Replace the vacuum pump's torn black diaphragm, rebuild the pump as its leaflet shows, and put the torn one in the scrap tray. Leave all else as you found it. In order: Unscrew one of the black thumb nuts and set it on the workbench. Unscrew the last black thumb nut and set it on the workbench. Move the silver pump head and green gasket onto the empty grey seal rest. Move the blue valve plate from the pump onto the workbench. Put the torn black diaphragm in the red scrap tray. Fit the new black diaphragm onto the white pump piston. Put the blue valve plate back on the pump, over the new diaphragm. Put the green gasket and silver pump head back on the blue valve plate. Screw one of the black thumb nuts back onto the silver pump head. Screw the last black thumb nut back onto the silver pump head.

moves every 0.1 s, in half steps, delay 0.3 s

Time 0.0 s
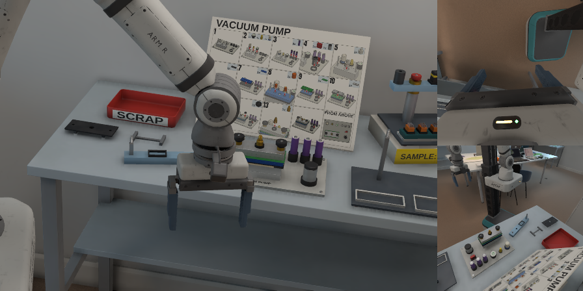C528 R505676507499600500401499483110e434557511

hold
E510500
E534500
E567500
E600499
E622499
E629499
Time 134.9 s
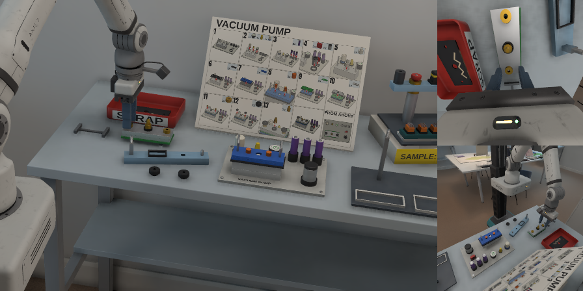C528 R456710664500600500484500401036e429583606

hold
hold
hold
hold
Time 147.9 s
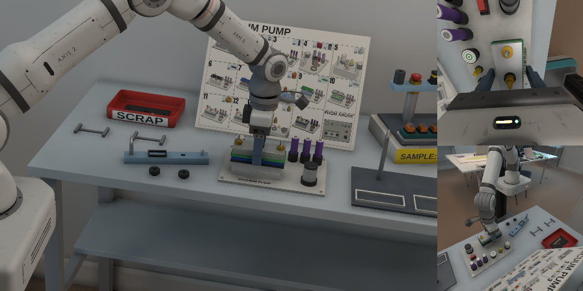C528 R536705624500600500483500401070e469595582

R500476500
R497452499
R481428497
R459422495500500500473
R428440493
R404470492
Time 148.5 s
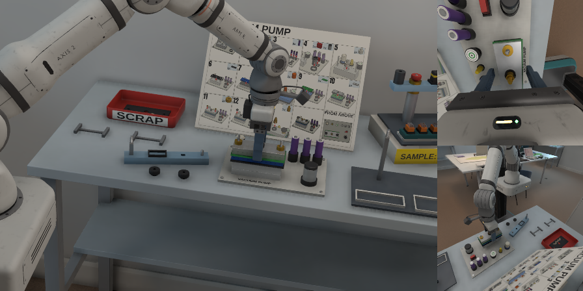C528 R535698624500600500483500401070e466590581

R390492491
R390498490
R390500490
R388500492
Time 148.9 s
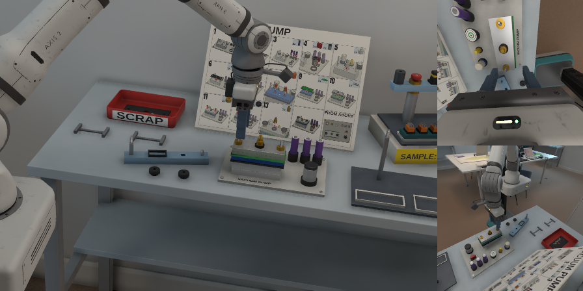C528 R519688623500600500483500401046e454576578

R388500492
R390502491
R401518491
R416538491
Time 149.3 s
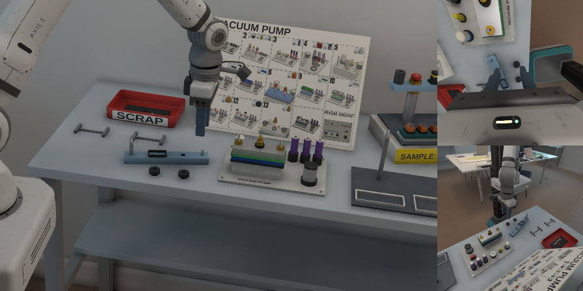C528 R496688621500600500483500401043e440566575

R448564496
R480580500
R498572501
R500552500
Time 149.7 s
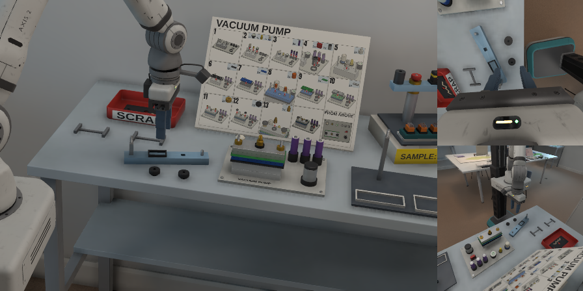C528 R476693619500600500483500401043e435564576

R499526498
hold
hold
hold
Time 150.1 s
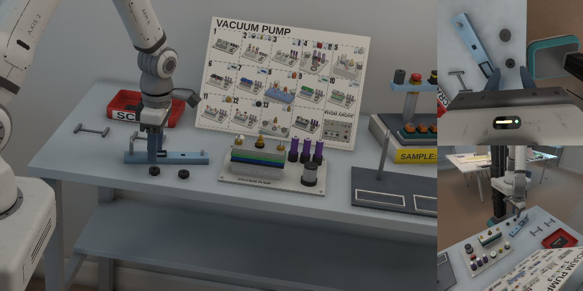C528 R475707619500600500483500401043e440570582

hold
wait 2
R500520500
R500542500
R501552502
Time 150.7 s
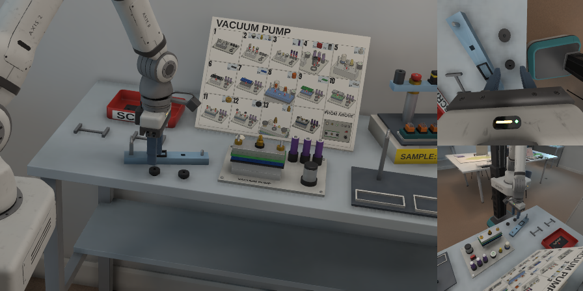C528 R475707619500600500483500401043e440570582

R501544502
R498526501
hold
R500500500
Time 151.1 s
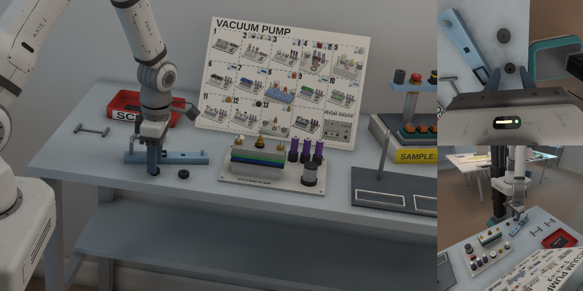C528 R475715619500600500483500401043e445575587

R500500500502500499476
hold
hold
hold
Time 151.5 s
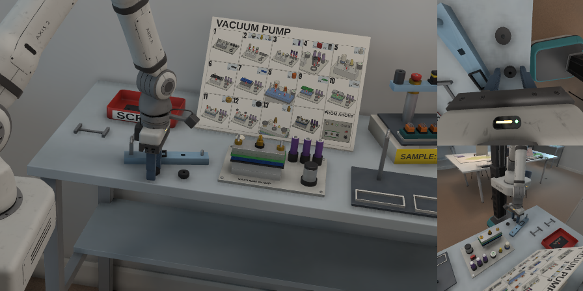C528 R475718619500600500483500401043e445576587

hold
hold
hold
R500500500500500500490
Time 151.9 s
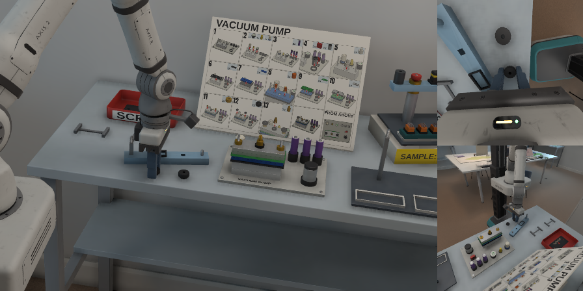C528 R475718619500600500483500401026e445576587

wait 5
R500476500
R500448500
R499418498
R502402499
R516396502498498501500
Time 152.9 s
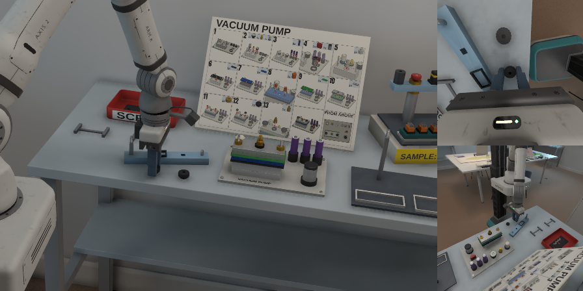C528 R475712619500600500483500401025e443573585

R534406503498496501500
R567436509500488500500
R593466515500478500500
R609488517498474501500
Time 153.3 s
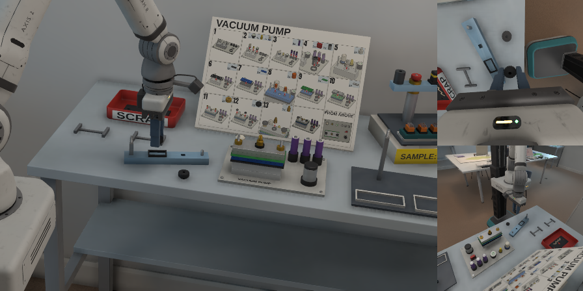C528 R478692619500600500484500401025e435564575

R614498518500476500500
R613500516500478500500
R610500515499478498500
R597500514501478497500
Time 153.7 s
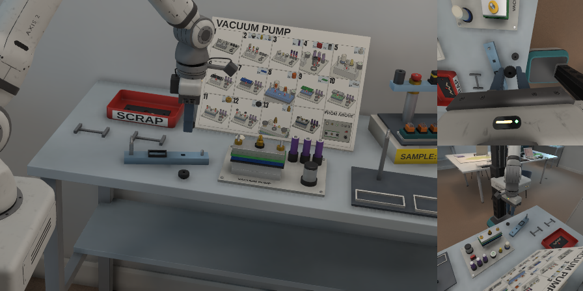C528 R500688623499600500501500400025e445569576

R579502513501482497500
R549512508
R525520503500496500500
R509516501
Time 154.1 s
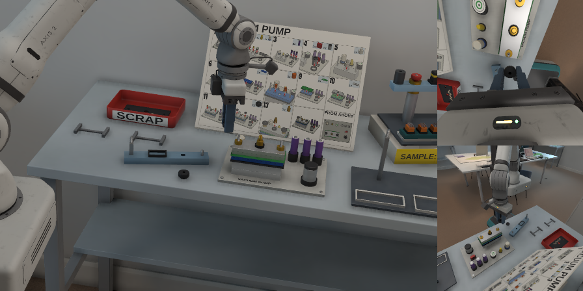C528 R520688626499600500516500401025e456579579

hold
hold
hold
hold
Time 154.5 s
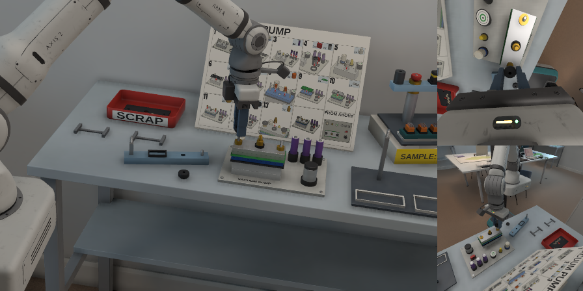C528 R524691626499600500518500402025e459582581

hold
R498502501
R498504501
R498508501
R500510500
R500510500
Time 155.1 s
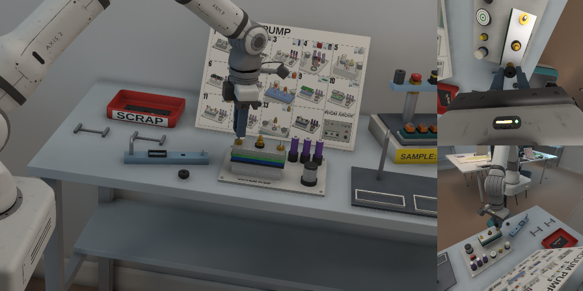C528 R523691626499600500518500402025e459582581

R500510500
R500510500
R500510500
hold
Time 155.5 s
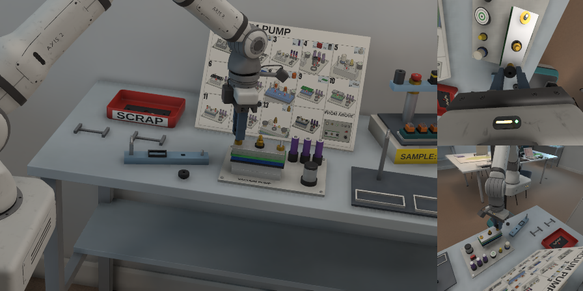C528 R523693626499600500518500402025e460583581

hold
hold
R500500500500550500500
R500502500500598500500
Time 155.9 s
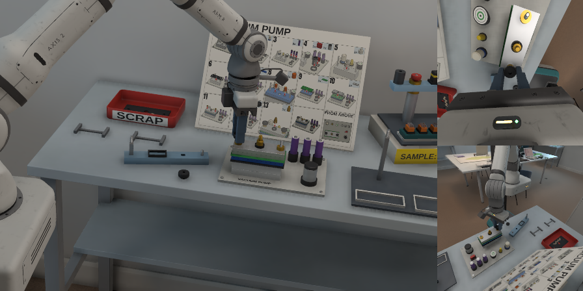C528 R523695626499600500518500402025e460584581

R500502500500620500500
R500502500500622500500
R500502500500622500500
R500502500502622499500
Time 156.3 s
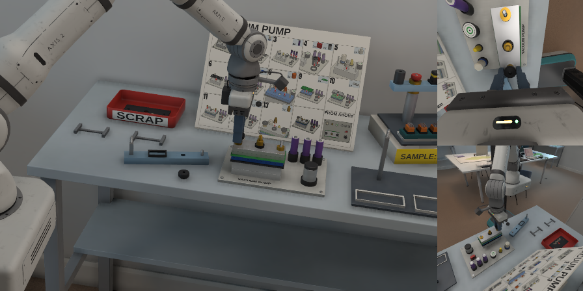C528 R523695626500600500463500407025e460584582

R499502498502622499500
R499502498503622501500
R499502498503622501500
R499502498500624500500
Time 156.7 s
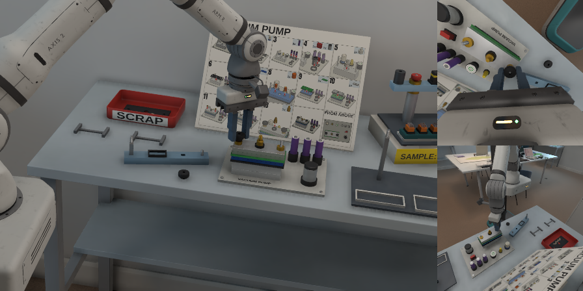C528 R523695627500600500405500470025e460584582

R498502496500624500500
R497502497503622501500
R497502497501622502500
R497502497501622502500
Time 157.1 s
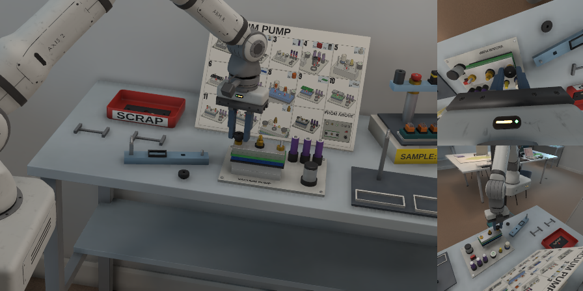C528 R524695626500600500417500556025e460584582

R497502497501622502500
R496502500503622501500
R496502500503622501500
R496502500503622501500
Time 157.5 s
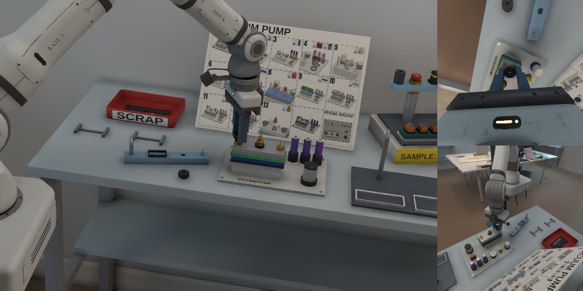C528 R524695626501600499490501600025e460584582

R496502500503622501500
R496502500504622500500
R496502502504622500500
R496502502503622501500
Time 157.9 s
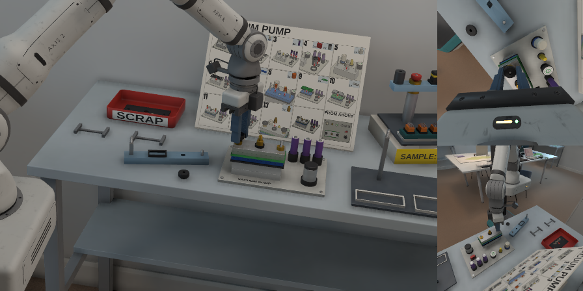C528 R524695626500600499571501570025e460584582

R496502502503622501500
R496502502503614501500
R496502502502574499500
hold
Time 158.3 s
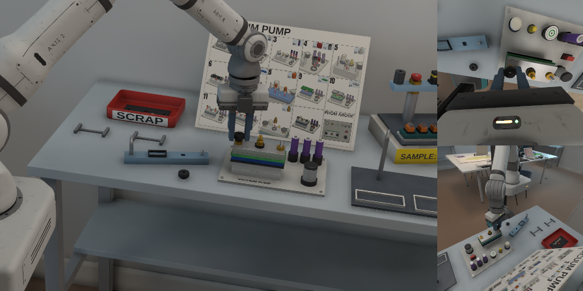C528 R523695626500600499599500490025e460584582

hold
R499502503500500500500
hold
hold
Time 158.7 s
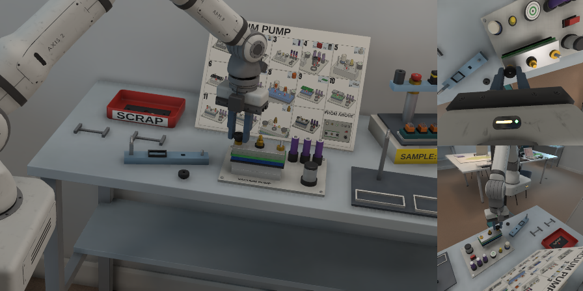C528 R523695626500600500591500458025e460584581

R500500500500500500500
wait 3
R498500501500498500515
R499502503500488500510
R499502503500446500500
R499502503500404500500
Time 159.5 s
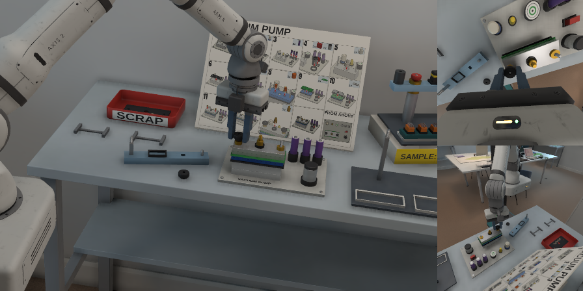C528 R523695626500600500591500458025e460584581

R499502503500382500500
R496502502499376498500
R496502502499376498500
R500498500500376500500
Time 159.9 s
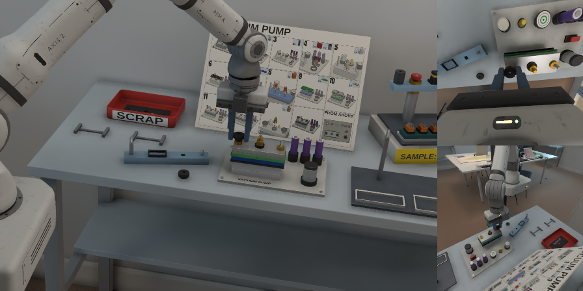C528 R523695626500600500600500502025e460584581

R502498499500378500500
R502500499500378500500
R500500500497378499500
R500500500497378499500
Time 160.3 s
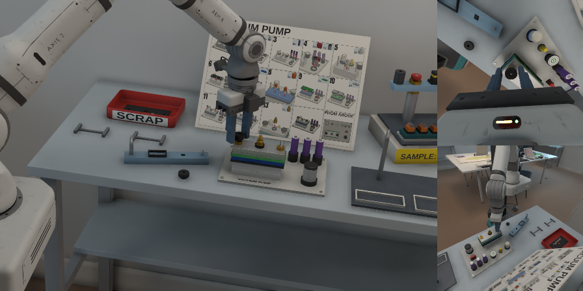C528 R523695626500600500560500580035e460584581

R500498500500378500500
R500498500500378500500
R500498500499378498500
R500500500497378499500
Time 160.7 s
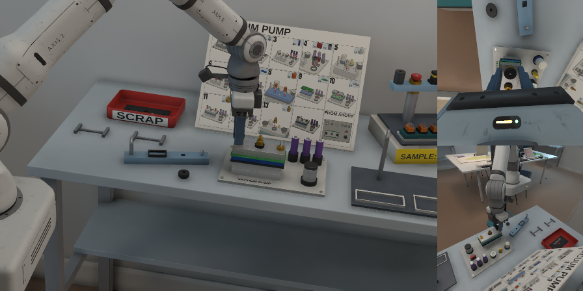C528 R523695626500600500477500597035e460584581

R500500500497378499500
R500500500500378500500
R500500500500378500500
R499498498499378498500
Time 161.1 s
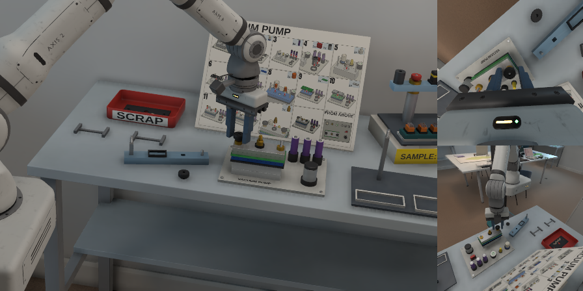C528 R523695626500600500410500543035e460584582

R500500500497378499500
R500498500497378499500
R500500500500378500500
R499500498500378500500
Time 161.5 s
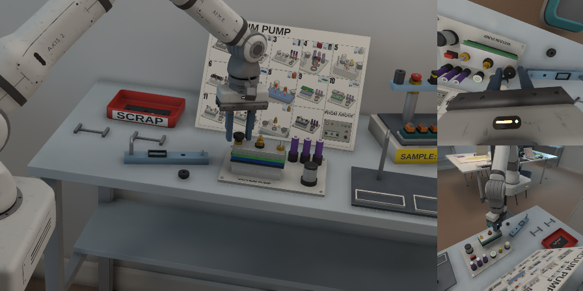C528 R523695626500600500410500457035e460583582

R500500500500382500500
R500498500499392498484
R500500500499430498500
R500500500500478500500
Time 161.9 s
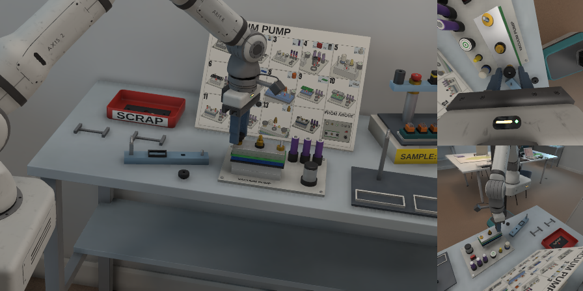C528 R523695626500600500476500403035e460584581

R500500500501542502500
R500500500501594502500
R500500500500618500500
R502500499502622499500
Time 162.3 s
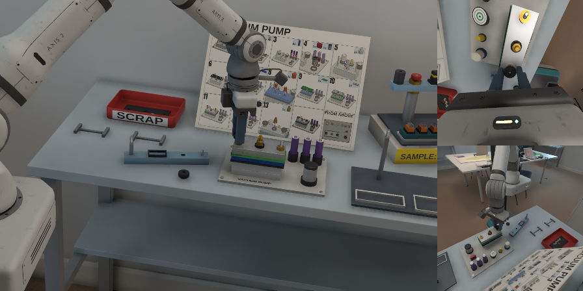C528 R523695626500600500512500401026e460583581

R501500497502622499490
R501500497503622501500
R498500496503622501500
R498500496500624500500
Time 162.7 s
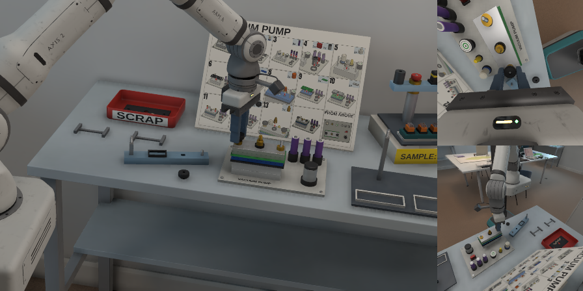C528 R523695626500600500435500424026e460584582

R498500496500624500500
R498500496501622502500
R496500495501622502500
R496500495501622502500
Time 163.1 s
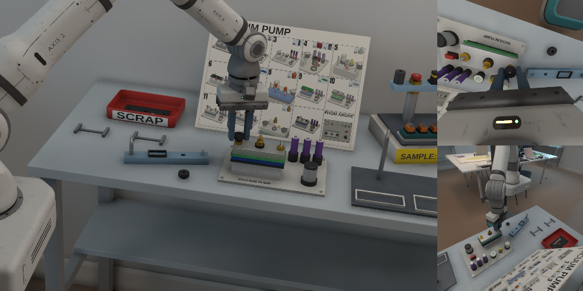C528 R523695627500600500400500503026e460584582

R496500495501622502500
R494500496501622502500
R495500498503622501500
R493500499503622501500
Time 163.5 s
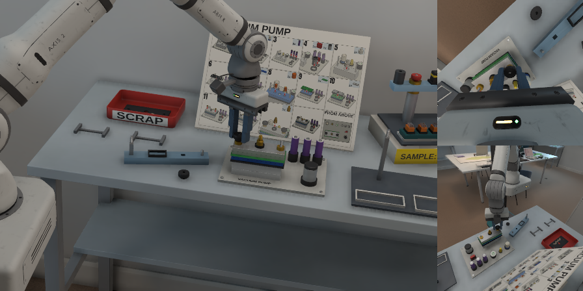C528 R524695626500600500439500579026e460584582

R493500499503622501500
R494500500503622503500
R494500500503622503500
R494500500503622501500
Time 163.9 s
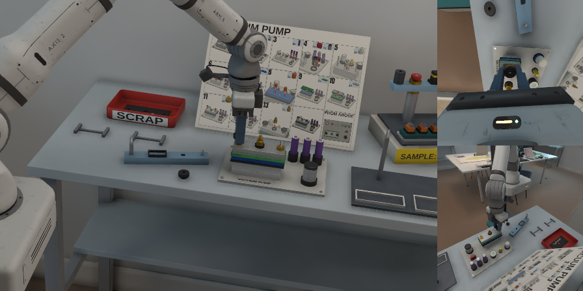C528 R524695626501600499523500597026e460584582

R494500502503622501500
R494500502503622501500
R496500502502622499500
R497500503502614499500
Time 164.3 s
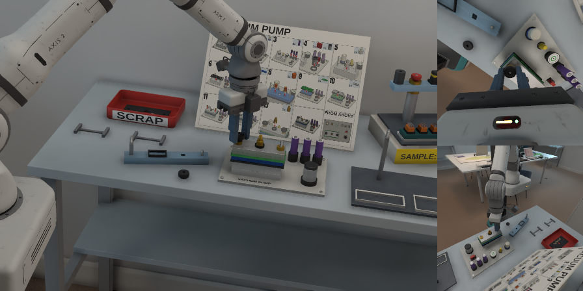C528 R524695626500600499590500544026e460584582

R497500503502574499500
R499500503502530499500
hold
hold
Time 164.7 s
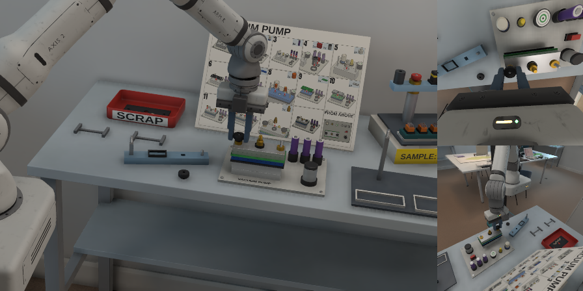C528 R523695626500600499593500463026e460584582

R499500503502496499515
R499500503502486499509
R499500503502446499500
R499500503499404498500
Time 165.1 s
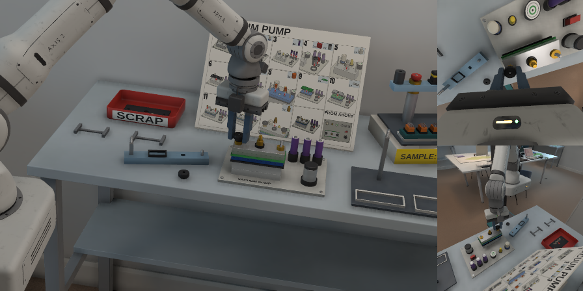C528 R523695626499600499590500457026e460584582

R500498500499382498500
R500498500500378500500
R499500498500378500500
R500500500498378501500
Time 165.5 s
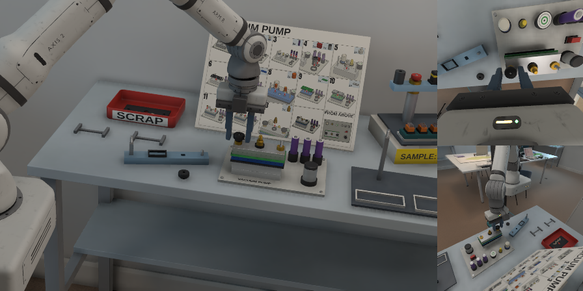C528 R523695626500600500600500503035e460584582

R500500500497378499500
R500500500499378498500
R499498498500378500500
R500498500498378501500
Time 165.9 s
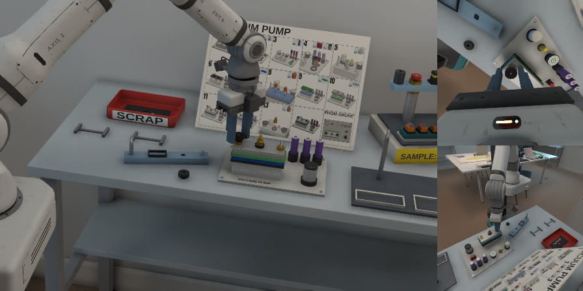C528 R523695626500600500569500572035e460584582

R500500500498378501500
R500500500500378500500
R500498500500378500500
R500498500499378498500
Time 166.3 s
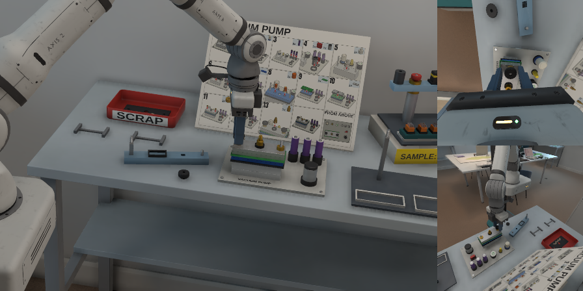C528 R523695626500600500477500597035e460584582

R500500500499378498500
R500500500499378498500
R500500500497378499500
R500500500497378499500
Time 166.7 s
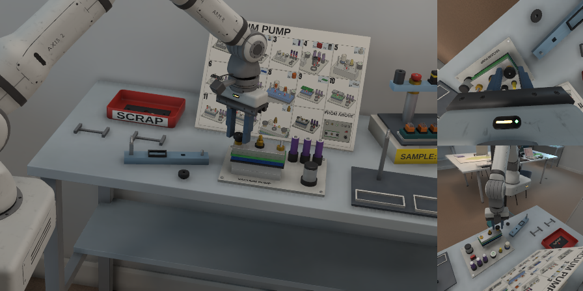C528 R523695626500600500410500543035e460583581

R500500500498378501500
R501498497500378500500
R500498500500378500500
R500500500499378498500
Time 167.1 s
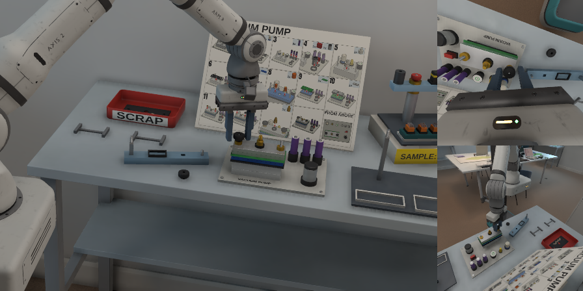C528 R523695626500600500410500457035e460584582

R500500500499382498500
R500500500500392500484
R500498500500430500500
R500500500500478500500
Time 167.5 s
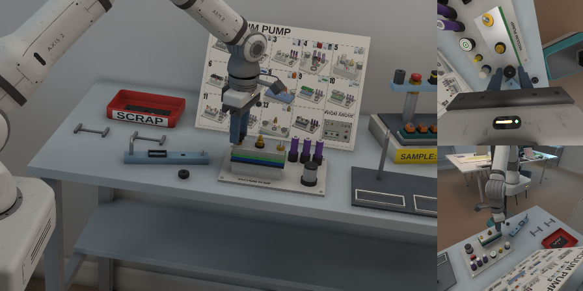C528 R523695626500600500476500403035e460583581

R500500500500542500500
R500500500500594500500
R500500500500618500491
R499500498500622500500
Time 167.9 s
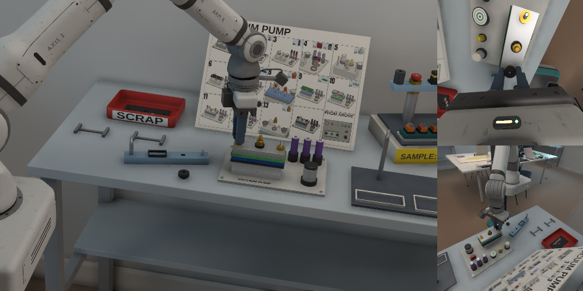C528 R523695626500600500512500401024e460584581

R499500498503622501500
R499500498503622501500
R499500498503622501500
R498500496503624501500
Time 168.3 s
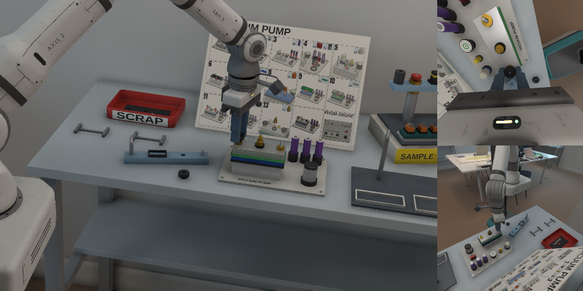C528 R523695626500600500435500424024e460584582

R498500496503624501500
R497500497501622502500
R497500497501622502500
R497500497501622502500
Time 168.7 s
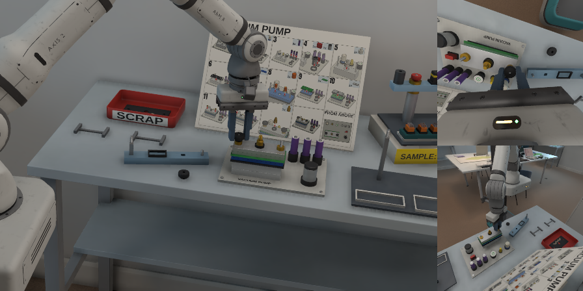C528 R523695626500600500400500503024e460584582

R497500497501622502500
R495500498503622501500
R495500498503622501500
R495500498503622501500
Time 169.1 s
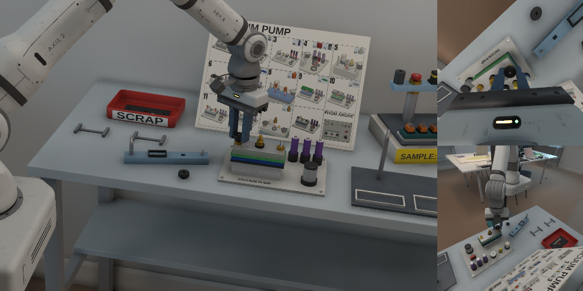C528 R524695626500600500439500579024e460584582

R496500500503622501500
R496500500503622501500
R496500500503622501500
R496500500504622500500
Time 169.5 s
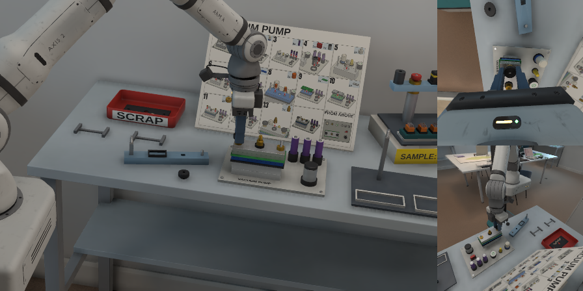C528 R524695626501600499523501597024e460584582

R496500502504624500500
R496500502504624500500
R496500502504622500500
R496500502502614499500
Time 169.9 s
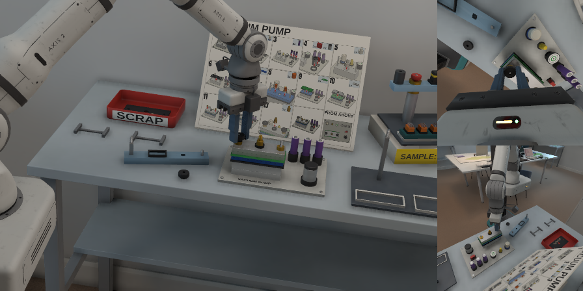C528 R524695626500600499590500544024e460584582

R498500501502572499500
R498500501502528499500
hold
hold
